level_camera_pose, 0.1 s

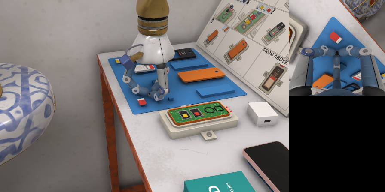R 14 335 553, -1 100 0, -45 0 90, 10, tips 0 -13 132, 12 7 132, -11 6 132. Camera 337, 0 52 85, 100 1 0
R503584388499600500455500590010t500500500i500500500m500500500

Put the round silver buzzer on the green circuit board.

R503582388499600500455500590007t500501499i498500499m501499499
